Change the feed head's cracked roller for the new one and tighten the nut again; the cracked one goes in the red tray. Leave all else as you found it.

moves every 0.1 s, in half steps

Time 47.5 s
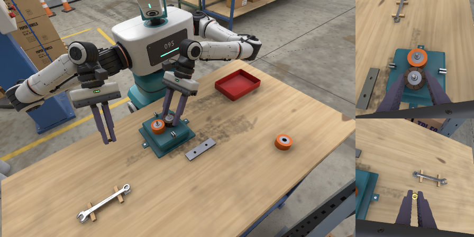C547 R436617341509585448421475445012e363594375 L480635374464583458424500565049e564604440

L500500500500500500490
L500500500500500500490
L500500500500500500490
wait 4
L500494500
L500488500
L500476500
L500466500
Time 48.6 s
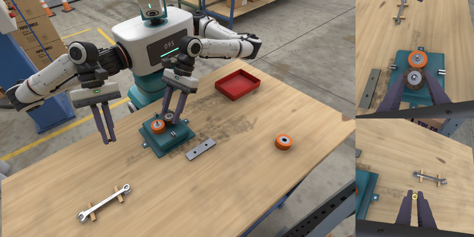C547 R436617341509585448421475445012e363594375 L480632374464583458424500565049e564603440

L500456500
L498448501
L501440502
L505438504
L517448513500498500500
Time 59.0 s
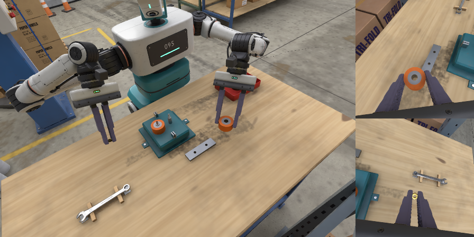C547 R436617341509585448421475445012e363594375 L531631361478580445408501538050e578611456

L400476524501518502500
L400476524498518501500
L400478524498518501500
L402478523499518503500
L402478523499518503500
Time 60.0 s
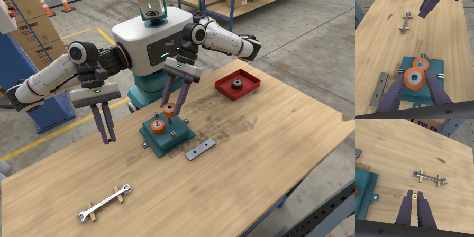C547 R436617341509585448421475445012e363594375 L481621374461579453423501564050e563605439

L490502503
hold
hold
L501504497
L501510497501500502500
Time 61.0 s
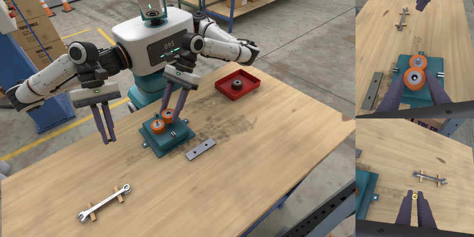C547 R436617341509585448421475445012e363594375 L480628374460579454424500565050e563610440

L500524500
L500524500
L500522500
L500518500
L500512500500500500522
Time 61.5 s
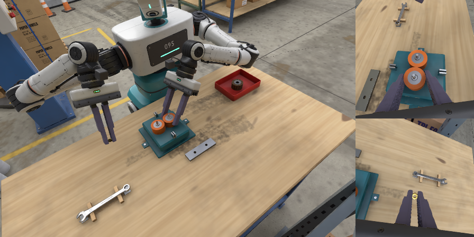C547 R436617341509585448421475445012e363594375 L479635374460579454424500565050e564614441

L500506500
hold
hold
hold
hold
L500490500
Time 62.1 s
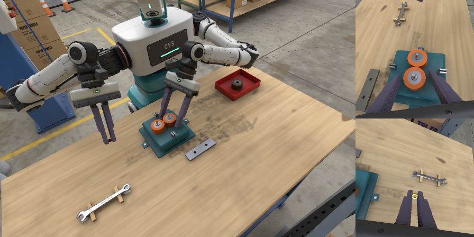C547 R436617341509585448421475445012e363594375 L480635374460579454424500565072e564614442

L500476500
L500458500
L502444499
L504434495500502500500
L509436492500504500480
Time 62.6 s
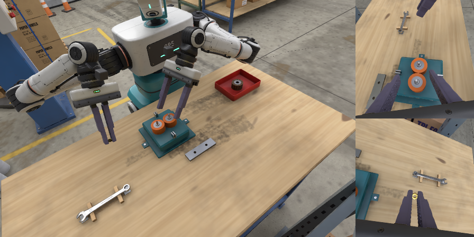C547 R436617341509585448420475445012e363594375 L480621373459579454425500566072e563607439

L521456481500506500500
L534484468502510499500
L550514452502514499500
L561534443499516498500
L567546440499518498500
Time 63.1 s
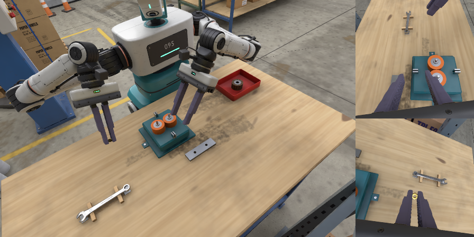C547 R436617341509585448421475445012e363594375 L493622362455580460433500575052e563605440

L567550440502518499500
L558554445500516500500
L549558453499514498500
L536558467499510498500
L523554480499506498500
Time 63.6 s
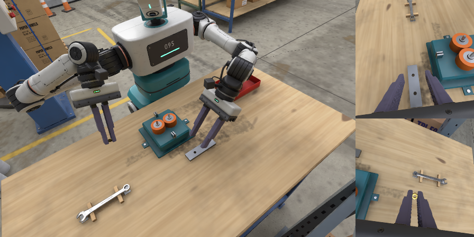C547 R436617341509585448420475445012e363594375 L505636350450580467444499583052e561610438

L510542489
L502528496
hold
L501504502
hold
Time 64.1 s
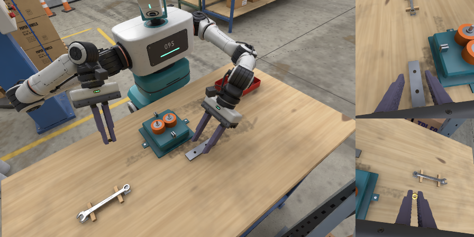C547 R436617341509585448421475445012e363594375 L507643349451581467444500583052e561613439

hold
L499502498
L499508498
L498516501
L498520501
L500520500
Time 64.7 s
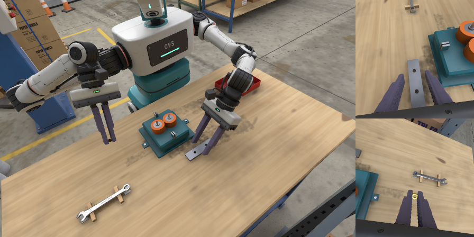C547 R436617341509585448421475445012e363594375 L506646349451581467444500583052e561614439

L500516500
hold
hold
L502500499499500498460
L502500499500500500460
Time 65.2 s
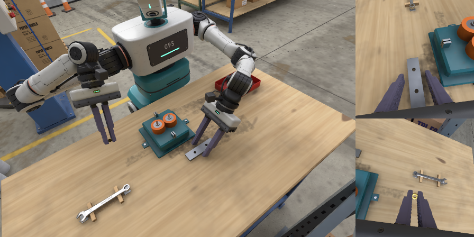C547 R436617341509585448421475445012e363594375 L506648349451581467444500583052e561615440

L500500500500500500460
hold
L500500500500500500468
hold
hold
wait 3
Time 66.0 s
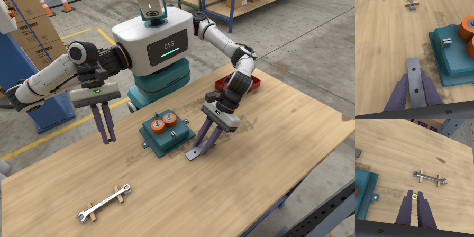C547 R436617341509585448421475445012e363594375 L506648349451581467444500583032e561615439

L500490500
L500478500
L500456500
L498440501e497476495
L491430505
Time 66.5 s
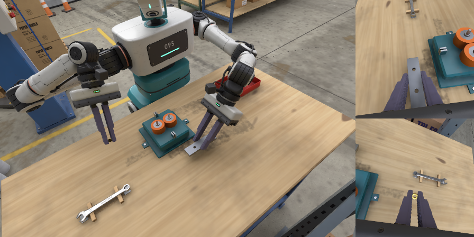C547 R436617341509585448421475445012e363594375 L506640349451581467444500583032e560611438

L484432512
L467440522
L449452532
L432466542
L423474550
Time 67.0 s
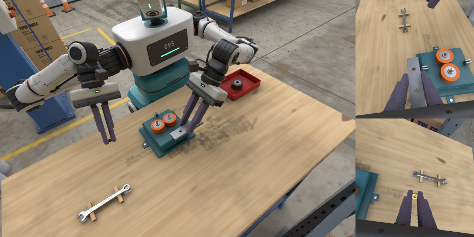C547 R436617341509585448421475445012e363594375 L495625356451581467444500583032e560605437

L418480553
L419484552
L431490545
L447496536e486508492
L465500523e490508494
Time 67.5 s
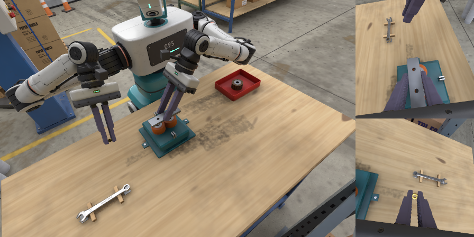C547 R436617341509585448421475445012e363594375 L475622369451581467444500583032e557605435

L479504512
hold
L499500503
hold
hold
L502500499
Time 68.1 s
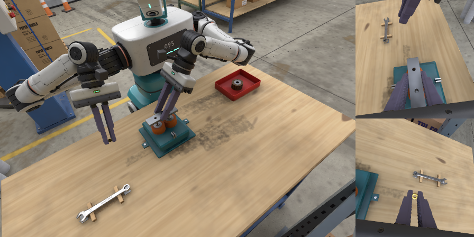C547 R436617341509585448421475445012e363594375 L473623370451581467444500583032e556606435

L502504499500498500500
L502512499
L501516502
L501518502
L500520500
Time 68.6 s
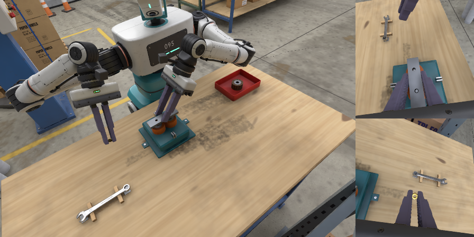C547 R436617341509585448421475445012e363594375 L474626370451581467444500583032e557608435

L500516500
L500510500499500498521
L500504500
hold
hold
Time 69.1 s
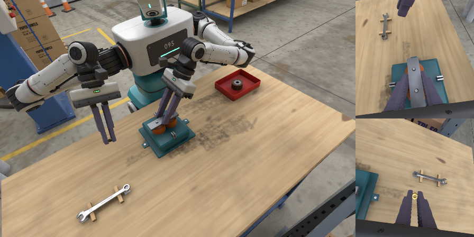C547 R436617341509585448421475445012e363594375 L474629370452581466444501583037e557609436

hold
hold
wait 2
R505500504503498501500 L501494502
R512502509505494504500 L503484505
R522502517505488509500 L512474516500496500500
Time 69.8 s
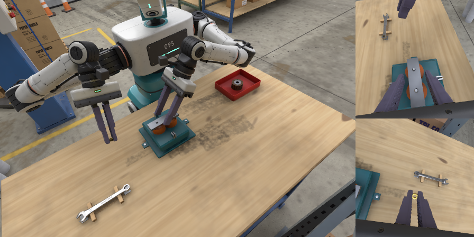C547 R437617341509586449421475443012e364593374 L474628371452581466444501583053e558608436

R531504526509482511500 L525466530498494501500
R541504534513476513500 L536462546499492503500
R546504535514474515500 L545462557499488503500
R547504537515472517500 L550466565498486501500
R548504539515472514500 L552466569498486501500
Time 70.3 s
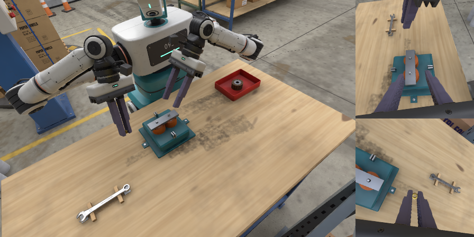C547 R448619350507592461440473424012e376586364 L484617384454579460436501577053e568605444

R548504539514472512500 L555466570499486503500
R547504537516470511500e551476477 L555466570499488503500e543498549
R546504538516470511500e549476480 L555468570499488503500
R546504538515470510500 L553468571499486503500
R547504537515470510500 L554466572499486503500
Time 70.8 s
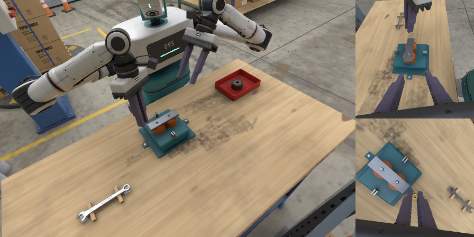C547 R461620360505597477467480408012e390580357 L499608403458577452426501567053e581604458

R547504537517470509500 L553468571499488503500
R547504537516470507500 L548470562499488503500
R547504537516470507500 L541476553499490503500
R546506538515472505500 L529482537501494502500
R544510535514474504500 L519490524501496502500
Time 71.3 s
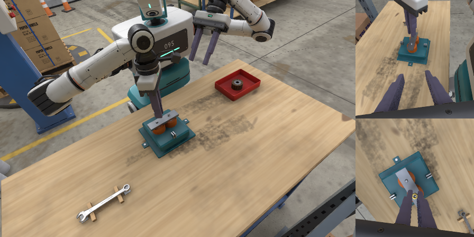C547 R475621371501600493495493400012e406579353 L511601418461575447420500559053e589602473

R532516527513478502500e535500496 L509494511
R523520519510484501500
R513518511504490500500
R508516505
R503510501
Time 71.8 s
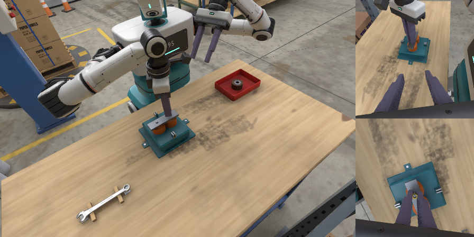C547 R480625375500600500509500400012e412580352 L512600419461575447419500559053e589601475

R500504500500500500500
hold
hold
R500502500
R499504498501500502500
R499508498
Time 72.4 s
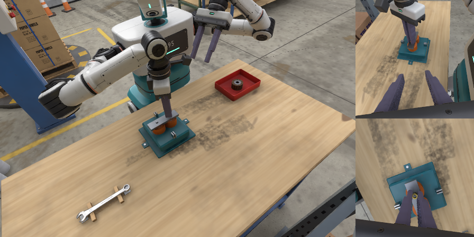C547 R480627375500600500509500400012e412580352 L512600419461575447419500559053e589601475

R500510500
R500510500
R500508500500506500500
R500504500500536500500
R500504500500568500500
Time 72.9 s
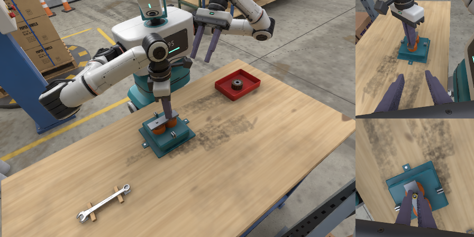C547 R480628375500600500497500400012e412581352 L512600420461575447419500559053e589601475

R500504500500592500500e493486504
R500504500500606500500
R500504500500610500500
R500504500500612500500e492480507
R500504500500612500500
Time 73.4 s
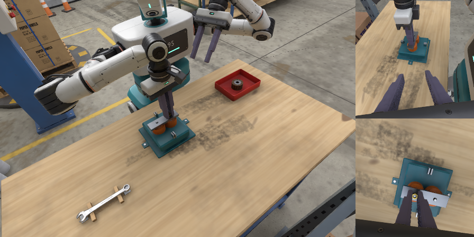C547 R480628375500600500423500436012e410577353 L512600420461575447419500559053e589601475

R500504500500612500500
R500504500500612500500
R499504498500612500500e492482507
R499504498502612499500
R499504498500612500500
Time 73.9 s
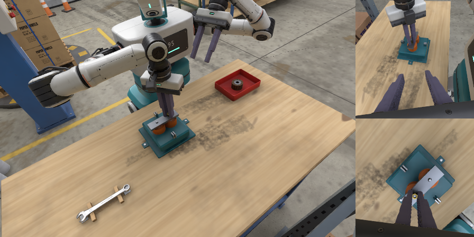C547 R481628375501600500410501544012e409572355 L512600420461575447419500559053e589601475

R499504498500612500500e496480509
R499504498500612500500
R499504498500612500500
R499504498500612500500e498480508
R499504498500612500500
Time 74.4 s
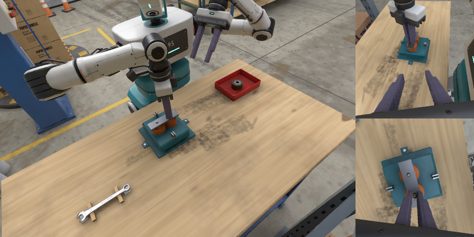C547 R481628375501600500483500599012e408567357 L512600420461575447419500559053e589601475

R499504498500612500500
R499504498500612500500e498478513
R499504498500612500500
R499504498500612500500
R499504498500612500500e501476513
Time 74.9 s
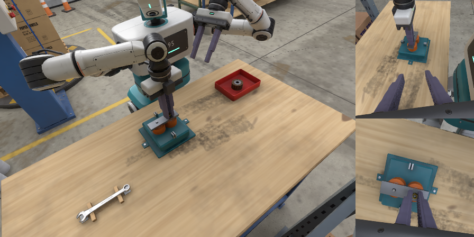C547 R481628375500600500583500556012e407562359 L512600420461575447419500559053e589601475

R499502498500612500500
R499502498501612502500
R500502500501612502500e500474516
R500502500500608500500
R500502500500588500500
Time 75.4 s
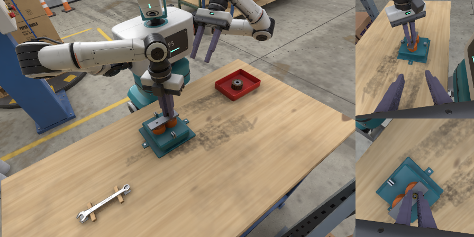C547 R480628375500600500590500456012e407555364 L512600420461575447419500559053e589601475

R499502498500562500500
R500500500500534500500
R500498500
hold
hold
R500498500500500500510
